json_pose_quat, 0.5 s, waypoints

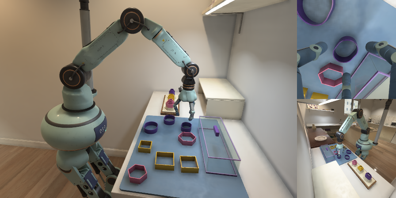R 534 100 91, -1 0 -100, 100 -9 -1, 75, tips 0 -45 146, 39 23 146, -39 23 146. Base. Camera 476 -740 525, -16 91 -38, 99 17 -2
{"arm": {"position": [0.534, 0.100, 0.091], "rotation": [0.003, -0.739, -0.674, 0.004], "gripper": 0.075, "thumb": [0.000, -0.045, 0.146], "index": [0.039, 0.023, 0.146], "middle": [-0.039, 0.023, 0.146]}, "base": [0.000, 0.000, 0.000]}

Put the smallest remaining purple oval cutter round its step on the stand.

{"arm": {"position": [0.543, 0.081, 0.071], "rotation": [0.002, -0.777, -0.630, 0.005], "gripper": 0.076, "index": [0.040, 0.023, 0.146], "middle": [-0.041, 0.023, 0.146]}}
